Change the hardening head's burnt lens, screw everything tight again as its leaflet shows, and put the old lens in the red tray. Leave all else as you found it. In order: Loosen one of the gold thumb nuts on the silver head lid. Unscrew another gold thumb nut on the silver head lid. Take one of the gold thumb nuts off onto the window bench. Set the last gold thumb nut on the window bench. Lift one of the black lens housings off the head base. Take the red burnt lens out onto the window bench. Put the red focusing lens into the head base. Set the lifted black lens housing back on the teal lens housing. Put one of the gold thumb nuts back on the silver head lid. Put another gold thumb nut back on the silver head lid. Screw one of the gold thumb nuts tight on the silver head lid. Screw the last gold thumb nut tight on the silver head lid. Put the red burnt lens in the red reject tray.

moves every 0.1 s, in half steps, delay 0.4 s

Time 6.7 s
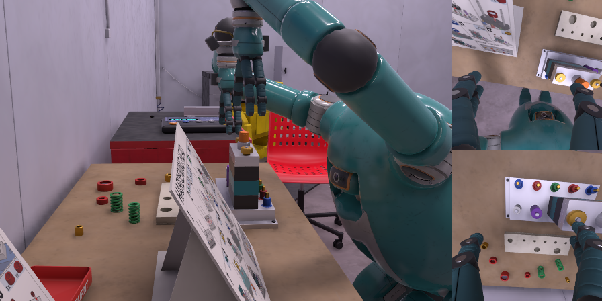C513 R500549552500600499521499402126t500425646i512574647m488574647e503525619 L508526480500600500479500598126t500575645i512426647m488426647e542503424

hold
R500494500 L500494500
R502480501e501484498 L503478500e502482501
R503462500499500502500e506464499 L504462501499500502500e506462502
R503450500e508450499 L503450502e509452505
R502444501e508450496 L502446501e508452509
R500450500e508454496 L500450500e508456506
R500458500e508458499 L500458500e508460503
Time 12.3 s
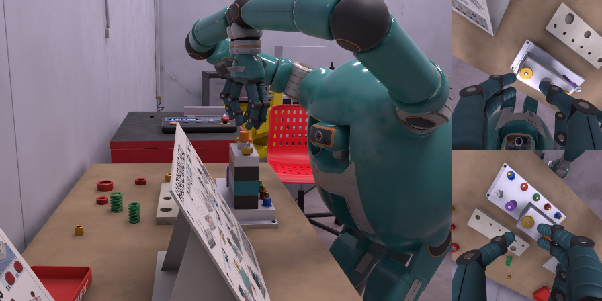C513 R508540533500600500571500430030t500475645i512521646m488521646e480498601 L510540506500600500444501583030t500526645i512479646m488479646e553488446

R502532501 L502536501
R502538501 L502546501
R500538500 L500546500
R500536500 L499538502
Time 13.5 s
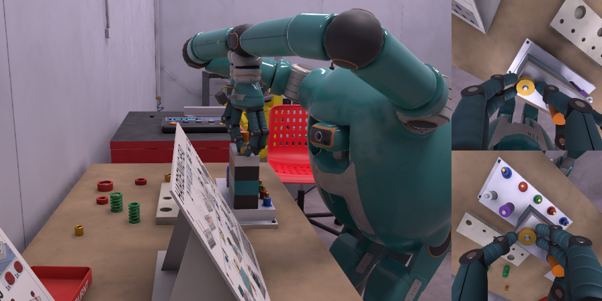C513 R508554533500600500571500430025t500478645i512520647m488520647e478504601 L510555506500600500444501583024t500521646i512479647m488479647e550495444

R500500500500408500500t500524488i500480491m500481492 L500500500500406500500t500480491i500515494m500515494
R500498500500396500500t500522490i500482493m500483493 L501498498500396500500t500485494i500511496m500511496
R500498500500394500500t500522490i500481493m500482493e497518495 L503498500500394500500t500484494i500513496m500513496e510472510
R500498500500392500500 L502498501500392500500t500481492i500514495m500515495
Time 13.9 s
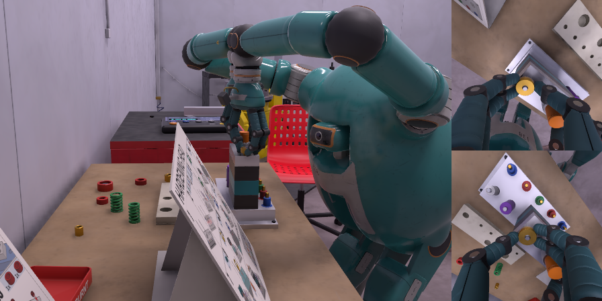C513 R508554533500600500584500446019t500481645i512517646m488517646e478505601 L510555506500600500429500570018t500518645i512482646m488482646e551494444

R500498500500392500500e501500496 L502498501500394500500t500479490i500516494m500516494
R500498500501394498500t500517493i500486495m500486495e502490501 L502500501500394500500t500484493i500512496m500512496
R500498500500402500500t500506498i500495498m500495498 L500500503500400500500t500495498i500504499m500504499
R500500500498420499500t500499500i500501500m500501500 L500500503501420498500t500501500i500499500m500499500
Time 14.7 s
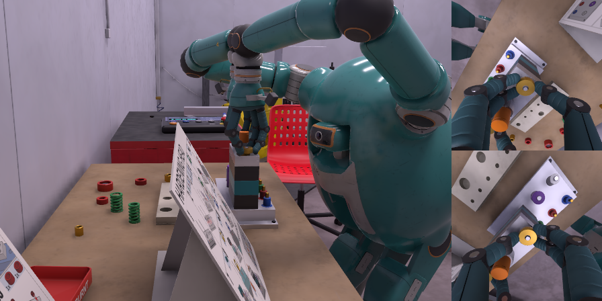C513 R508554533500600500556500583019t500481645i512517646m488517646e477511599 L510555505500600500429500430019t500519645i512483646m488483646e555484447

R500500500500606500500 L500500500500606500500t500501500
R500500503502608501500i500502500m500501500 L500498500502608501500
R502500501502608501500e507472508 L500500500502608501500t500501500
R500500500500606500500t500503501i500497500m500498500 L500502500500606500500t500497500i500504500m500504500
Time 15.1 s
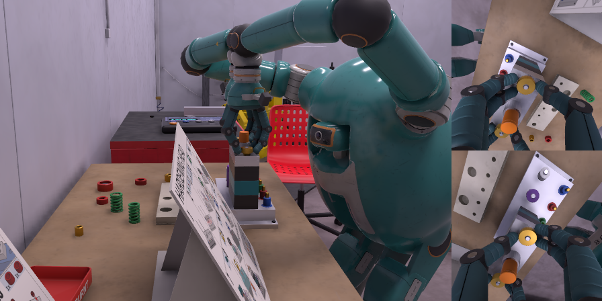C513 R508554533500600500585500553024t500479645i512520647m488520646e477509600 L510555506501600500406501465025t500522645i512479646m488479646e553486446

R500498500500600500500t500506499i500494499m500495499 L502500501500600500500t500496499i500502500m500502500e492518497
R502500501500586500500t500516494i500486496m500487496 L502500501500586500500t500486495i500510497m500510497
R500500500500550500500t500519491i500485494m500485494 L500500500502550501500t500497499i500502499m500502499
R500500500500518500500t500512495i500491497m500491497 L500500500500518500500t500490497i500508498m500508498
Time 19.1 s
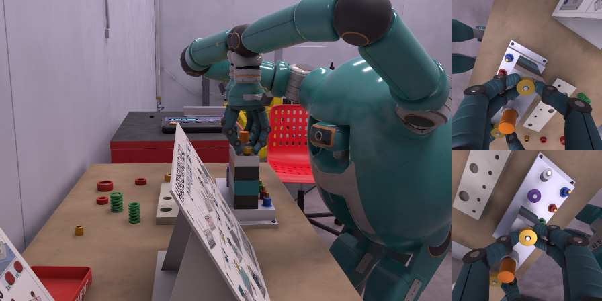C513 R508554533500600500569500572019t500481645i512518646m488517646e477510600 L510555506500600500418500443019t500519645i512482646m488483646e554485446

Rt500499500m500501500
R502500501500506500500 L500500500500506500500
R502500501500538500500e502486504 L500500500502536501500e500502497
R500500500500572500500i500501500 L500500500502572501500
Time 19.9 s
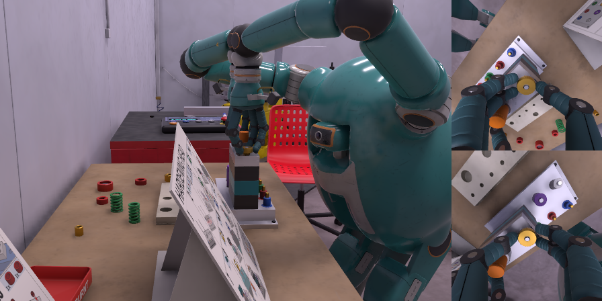C513 R508554533500600500560500580025t500478645i512520646m488521646e476511599 L510554506500600500426500433024t500521645i512480646m488480646e555483447

R500498503500606500500 L500498500502606501500
R500498503500606500500t500503500i500496500m500497500 L500500500500606500500t500499501i500503500m500503500
R500500500502600501500t500505499i500496499m500496499e506476505 L500502500500600500500t500499500i500501500m500501500e491518498
R500500500502580501500t500503500i500497500m500498500 L500500500500580500500t500491497i500507498m500507498
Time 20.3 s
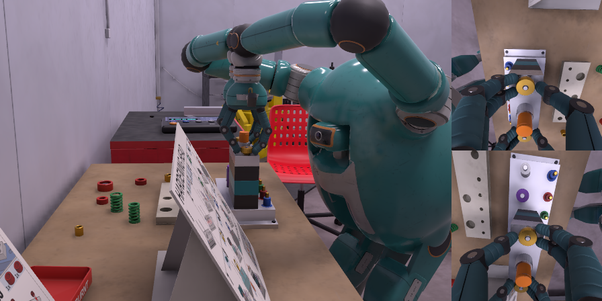C513 R508554533500600500599500514026t500478645i512521646m488521646e477507601 L510555506500600500400500505024t500521644i512480646m488480646e553488445

R500500500500514500500t500506498i500496499m500496499 L500500500500514500500t500483493i500513495m500513495
R500500500498446499500t500514495i500490497m500489497 L500500500500446500500t500480491i500516494m500516494
R500500500498408499500t500520491i500484494m500484494e495518496 L500498500500410500500t500482493i500513496m500514495
R500500500500396500500t500517493i500486495m500486495 L500498500500396500500t500487496i500510498m500511497
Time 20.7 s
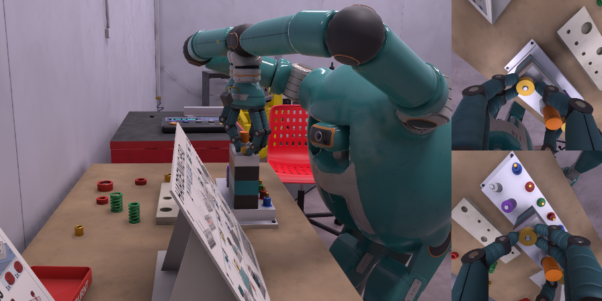C513 R508554533500600500581500442022t500480645i512519646m488519646e479502602 L510555506501600500431501573022t500520645i512481646m488481646e551493444

R500500500500394500500m500487496 L500500500500394500500i500509497e509474507
R500500500500392500500t500514494i500489496m500489496 L500500500500392500500
R502500501500392500500t500513495m500490497 L502500501500392500500t500488496
R502500501500394500500t500510497i500493498m500493498e497516490 L500500503500394500500t500492497i500507498m500508498
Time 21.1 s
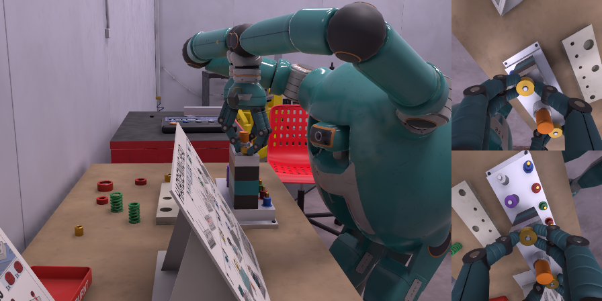C513 R508554533500600500598500480018t500482645i512517646m488517646e478504602 L510555506500600500408500539018t500518644i512483645m488482645e551492444

R502500501500400500500t500504499i500498499m500497499 L500500503498400499500t500497499i500502500m500502500e507474513
R502500501500420500500t500499500i500501500m500501500 L500500503498420499500t500501500i500499500m500499500
R499500502500486500500t500499499i500502500m500502500 L499500502500486500500t500502500i500498500m500497500
R499500502500554500500t500499499i500503500m500503500 L499502502500554500500i500498500
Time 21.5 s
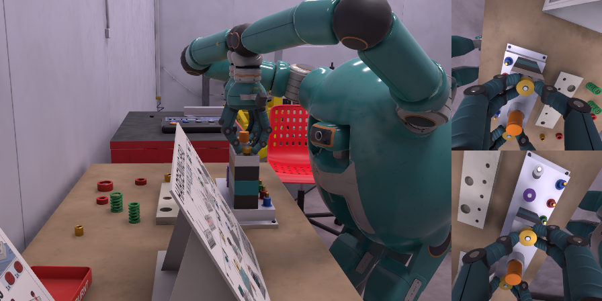C513 R508554533500600500582500558018t500482645i512517646m488517646e477509600 L510554505500600500409500460018t500518645i512483646m488482646e553487446

R499500502500590500500i500502500 L500502500500590500500
R500500500500604500500e505476509 L500500500500604500500e495518491
R500500500500608500500 L500500500502608501500
R502498501502606501500 L499500502502608501500i500499500
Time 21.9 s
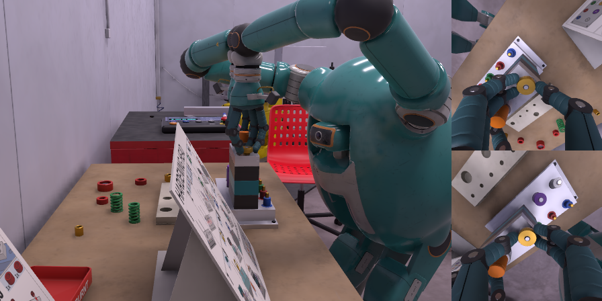C513 R508554533500600500560500580023t500479645i512518646m488519646e476511599 L510554506500600500426500433023t500521645i512481646m488481646e554484447

R502500501500608500500 L500500500500608500500
R500500500500606500500t500498501i500498500m500497500e507476508 L500498500500604500500t500498500i500503500m500503500e492518497
R499500502500598500500t500503499i500497499m500497499 L500500500500598500500t500496499i500504499m500503499
R500498500500580500500t500512496i500491497m500491497 L502500501500580500500t500488496i500510497m500510497
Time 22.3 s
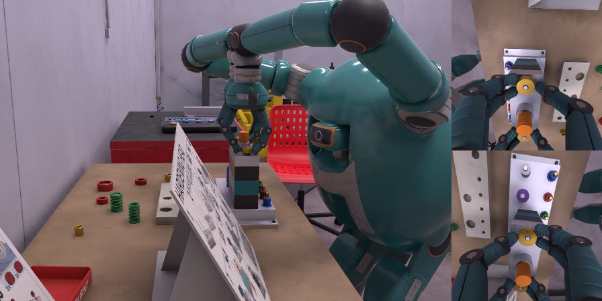C513 R508553533500600500599500514024t500479644i512520646m488520646e477507601 L510555506500600500400500506024t500521645i512480646m488479646e553488445

R500500500500514500500t500520492i500485495m500485495 L500500500500514500500t500480491i500515494m500515494
R500500500500446500500t500520491i500485494m500484494e497510498 L500500500500446500500t500480491i500515494m500515494
R500500500500410500500t500520491i500484494m500484494 L500500500500410500500t500480491i500515494m500516494
R500500500500398500500e495518493 L500500500500398500500i500515495m500515495e509474507
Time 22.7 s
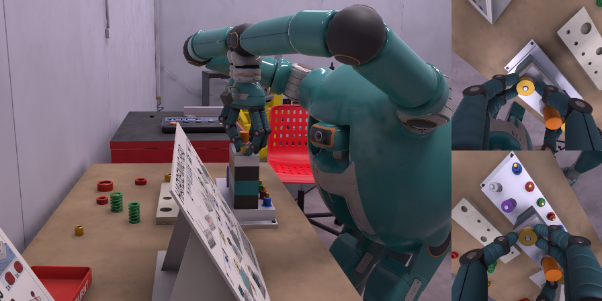C513 R508553533500600500582500442022t500479644i512518646m488519646e479502602 L510554506500600500431500573021t500520645i512481646m488481646e551493444

R500498500500394500500t500519492 L500500500500394500500t500481492
R500500500500392500500 L500498500500392500500
R500500500500392500500e495518496 L502500501498392499500
R500500500500394500500t500515494i500489496m500488496 L500500503498394499500t500486494i500511496m500511496
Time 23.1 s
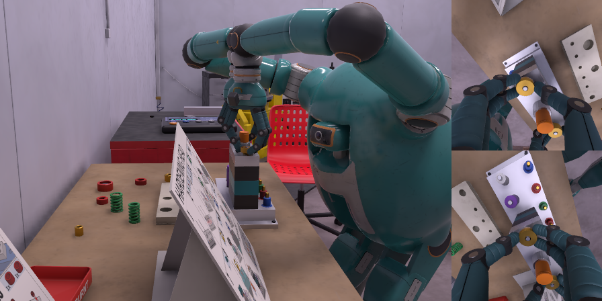C513 R508554533500600500598500480018t500482644i512516645m488517645e478504602 L510555506500600500408500539017t500517644i512483645m488482645e551492444

R502500501500400500500t500505498i500496499m500496499 L500500503500402500500t500495498i500504499m500504499
R502500501501414498500t500499500i500501500m500501500 L500500503500414500500t500501500i500499500m500499500
R500500500500448500500t500499500m500502500 L499500502500448500500t500501500i500498500m500498500
Ri500501500 Li500498500m500498500
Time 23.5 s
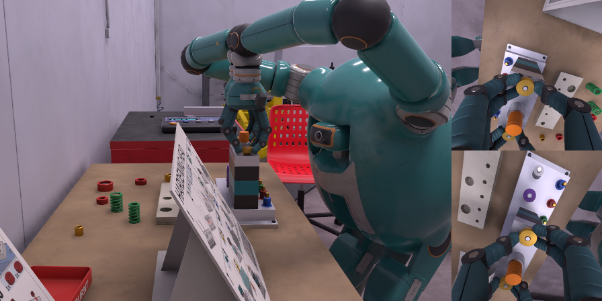C513 R508553533500600500582500558018t500482644i512516645m488517645e477509600 L510554505500600500409500459017t500518644i512483646m488483646e553487446

R500500500500498500500 L499500502500498500500e503494502
Re500494503
hold
hold
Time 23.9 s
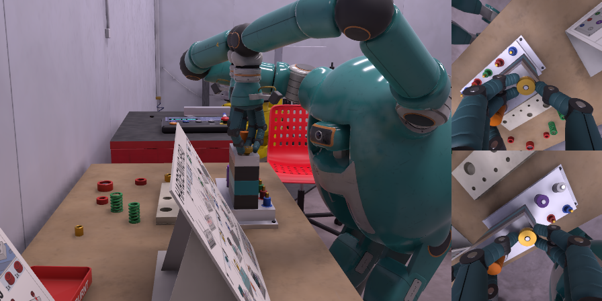C513 R508553533500600500543500590022t500479644i512518645m488519646e476513599 L510554506500600500440500420022t500520645i512481646m488481646e555483447

R500500503500538500500 L500502500500538500500t500499499
R500500503500576500500 L500500500500576500500
R500500500500594500500t500502499 L500500500500594500500
R500500500500602500500e506474505 L500500500502602501500
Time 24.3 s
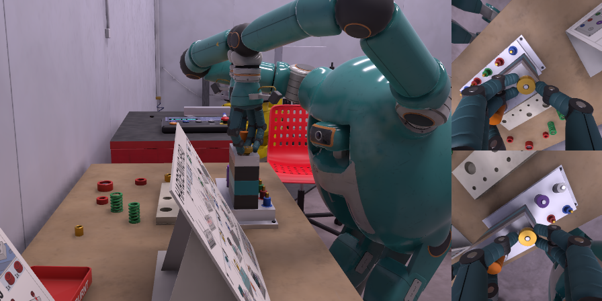C513 R508553533500600500543500590023t500479644i512518646m488519646e476512599 L510554506500600500440500420023t500520645i512480646m488480646e555482448

R499500502500608500500 L502500501502608501500e493520492
R500500503500608500500t500502499 L500500500500608500500t500499500i500501499
R502498501500608500500m500499500 L500500503500608500500
R500500500500606500500t500497501i500502501m500498501 L500502500500606500500t500499502i500502501m500502501
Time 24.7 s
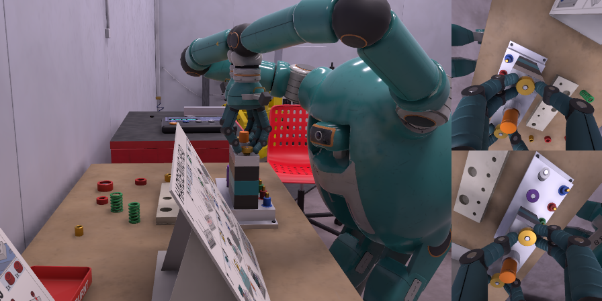C513 R508553533500600500585500553023t500479644i512518646m488519646e477510600 L510554506500600500406500465023t500520644i512480646m488480646e553486446

R500500500502598501500t500502500i500499500m500498500 L500500500502598501500t500495499i500505499m500504499e494516498
R500500500502580501500t500510497i500491497m500492497e505482504 L502500501502580501500t500487495i500511497m500511496
R500500500500516500500t500519492i500485494m500486494 L500500500500516500500t500480491i500516494m500516494
R500498500498446499500t500517493i500487495m500486495 L498498499498446499500t500482492i500514495m500514495
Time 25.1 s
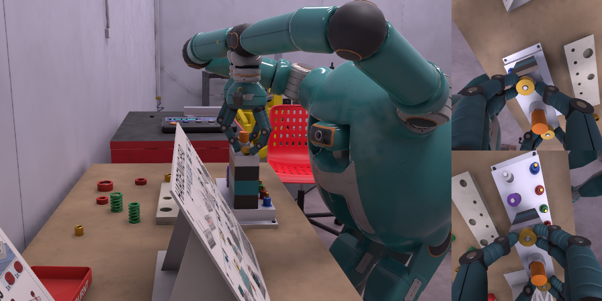C513 R508553533500600500597500474023t500480644i512518646m488520646e478504602 L510555506500600500410500544023t500520644i512480646m488480646e551491444

R500498500498408499500i500487496 L500498500498408499500t500481492i500515495m500516495
R500498500500396500500t500516494e496516492 L500498500500396500500m500515495
R500498500500394500500 L500498500500394500500t500482492
R500498500500392500500t500517493i500486495m500486495 L500498500500392500500t500483493i500514495m500514495
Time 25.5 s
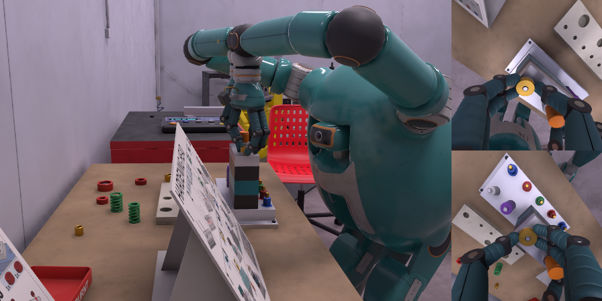C513 R508554533500600500584500446019t500482644i512517645m488518645e479502602 L510555506501600500429500570018t500518644i512483646m488482645e551494444

R500498500500392500500t500519492i500484494m500485495e496518492 L500498500500392500500t500484493i500512495m500513495e511472509
R502498501500394500500t500515494i500488496m500488496 L502500501500394500500t500488496i500509497m500509497
R502500501500402500500t500505499i500496499m500496499 L500500503498400499500t500496499i500503499m500503499
R502500501500420500500t500499500i500501500m500501500 L500498503498420499500t500501500i500499500m500499500
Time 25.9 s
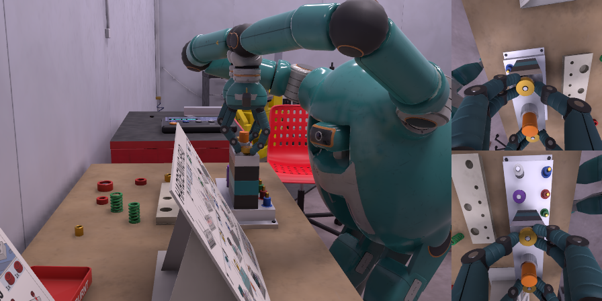C513 R508554533500600500598500520019t500482644i512516646m488518646e477506601 L510555506501600500400501499017t500517644i512483646m488483646e552490445

R499500502500484500500t500499500i500502500m500502500 L499500502500486500500t500502499i500498500m500498500
R499500502500554500500e503482505 L499500502502554501500i500498500m500498500
R500500500500592500500 L499500502500590500500e495514493
R502500501500604500500 L500500500500604500500t500499500
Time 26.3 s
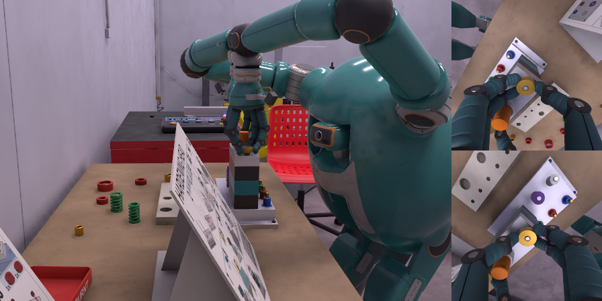C513 R508553533500600500557500582020t500481645i512517646m488518646e476511599 L510554505501600500429500430019t500519645i512482646m488482646e554485447

R502500501500606500500t500501499 L500500500500608500500
R499500502500606500500 L500502500500606500500
R500498500500608500500 L499500502502606501500e491522495
R502500501500608500500t500497501i500499501m500498501e508472506 L502500501502608501500t500499501i500503500m500503500
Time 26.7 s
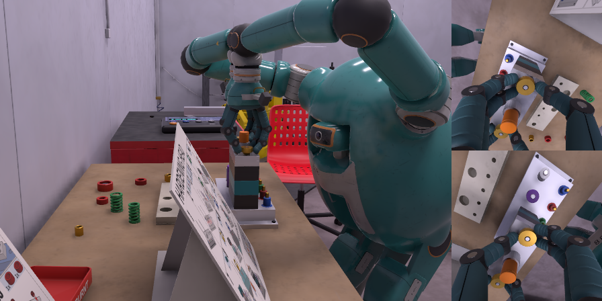C513 R508553533500600500585500552023t500479645i512518646m488520646e477509600 L510554506500600500406500465023t500521644i512480646m488480646e554486446

R500500500500600500500t500505499i500495499m500495499 L503500500500600500500t500498500
R500500500500580500500t500514495i500489496m500489496 L500500500500580500500t500489496i500510497m500509497
R500500500500514500500t500522491i500484493m500484493 L500500500500514500500t500481491i500515494m500514494
R500498500500446500500t500520492 L500500500500446500500t500480491i500515494m500514495e506482505
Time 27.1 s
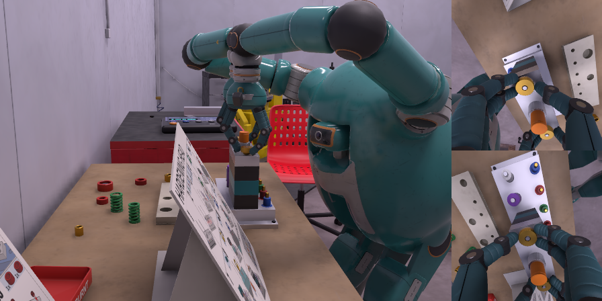C513 R508553533500600500597500474023t500479644i512519646m488520646e478505601 L510555506500600500410500544023t500520644i512479646m488480646e551491445

R500498500500408500500t500520492i500484494m500484494 L500498500500408500500i500515495m500515495
R500498500500396500500e496516492 L500498500500396500500t500480492i500515495
R500498500500394500500t500519492 L500498500500394500500
R500498500500392500500 L500498500498394499500t500481492
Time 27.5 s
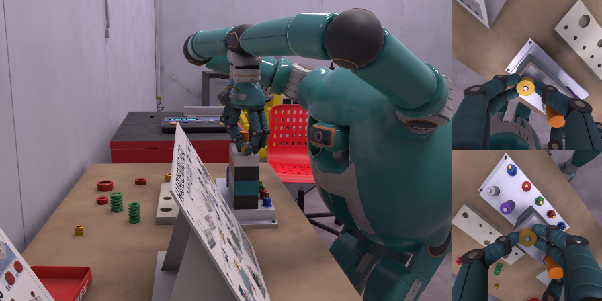C513 R508554533500600500584500445018t500482644i512516646m488517645e479502602 L510555506501600500428501570018t500518644i512483645m488483645e550495444

R500498500500392500500t500518492i500485494m500485495e495520493 L500500500498392499500t500483493i500514495m500514495
R500498500500394500500t500513495i500489496m500489496 L502500501500392500500t500487495i500510497m500510497
R502498501500402500500t500505499i500496499m500496499 L502500501499402502500t500496499i500504499m500504499
R502500501500414500500t500499500i500501500m500501500e498504499 L500500503500414500500t500501500i500499500m500499500e508474512
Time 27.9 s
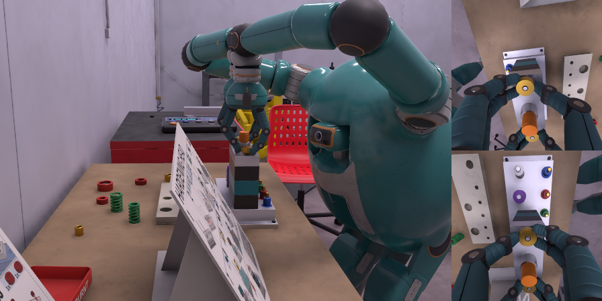C513 R508553533500600500598500520018t500482644i512516646m488517646e478506601 L510554506500600500400500499017t500517644i512483646m488483646e552489445

R502500501500448500500t500498500i500502500m500502500 L500500503500448500500t500502500i500498500m500498500
R500500500501482498500 Li500498500m500498500
hold
R500500500 Lm500499500
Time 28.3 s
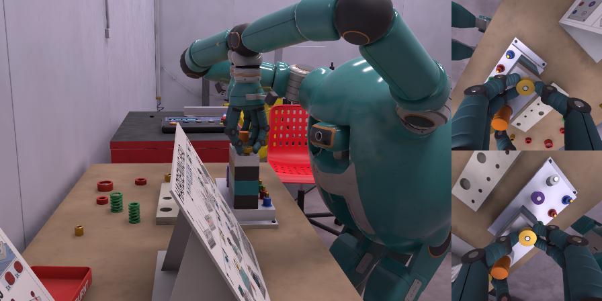C513 R508553533500600500556500583020t500481645i512516646m488517646e476511599 L510554505500600500429500430019t500519645i512483646m488482646e554485446

R502500501499506502500t500501499 L500500500500506500500t500499499
R499500502499538502500 L500500500500536500500
R499500502500572500500e503484510 L500500500500572500500
R499500502500594500500 L500500500500594500500
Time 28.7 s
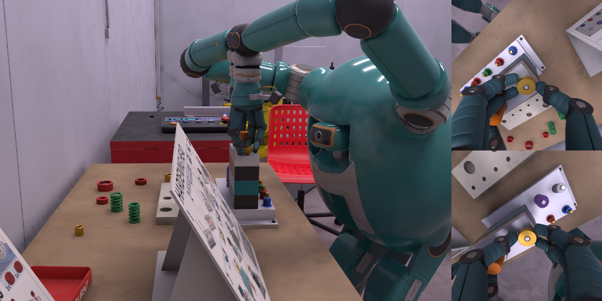C513 R508553533500600501543499590023t500479645i512518646m488519646e477511599 L510554506500600500440500420023t500521645i512480646m488481646e555483448

R500500500500604500500t500502500 L499500502500604500500
R500500500500606500500e505476509 L499500502500606500500
R500500500500606500500 L500500500500606500500t500499500
R502498501500608500500 L500500500502608501500e495518493
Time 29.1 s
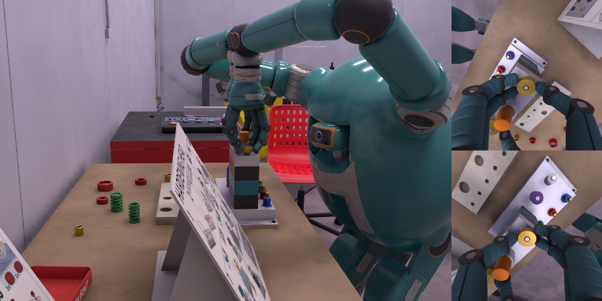C513 R508553533500600500573500568023t500479644i512518646m488520646e477509600 L510554506500600500415500447023t500521644i512480646m488480646e554485447

R502500501500606500500t500498501i500499500m500498500 L500500500502606501500t500499501i500503500m500502500
R502500501502600501500t500506499i500495499m500495499e506478505 L500500500500598500500t500498500i500503499
R500498500500580500500t500514495i500489496m500489496 L500500500500580500500t500489496i500510497m500509497
R498500499500514500500t500522491i500484494m500484494 L500500500500514500500t500481492i500515495m500515495
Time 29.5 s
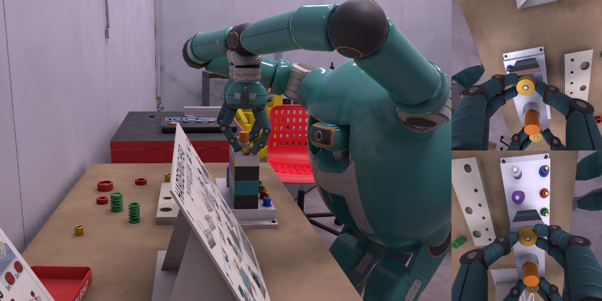C513 R508553533500600500600500494023t500480644i512519646m488520646e478504602 L510554506500600500403500525023t500520644i512480646m488480646e552490445

R498500499500446500500t500520491e498508496 L500500500500446500500t500480491i500516494m500516494
R500498500500410500500i500484494m500484494 L500500500500410500500t500480491i500516494m500516494
R500498500498396499500t500518492m500485495 L500500500500398500500e509474507
R500500500498392499500i500486495 L500500500500392500500t500482492i500515495m500515495
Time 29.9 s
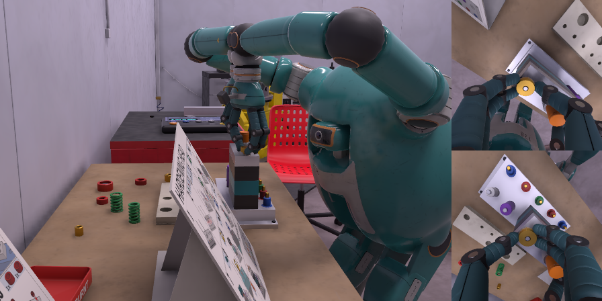C513 R508553533500600500578500437019t500481644i512516646m488518646e479500603 L510554506500600500436500577019t500519644i512483646m488482646e551494444

R500500500500392500500t500517493m500486495e495518493 L502498501498392499500i500514495
R501498498500392500500i500487495 L502500501500392500500t500483493
R501498498500394500500t500512496i500490497m500490497 L500500503500394500500t500487495i500511496m500511496
R500500500500400500500t500504499i500496499m500497499 L500500503500400500500t500495499i500504499m500504499
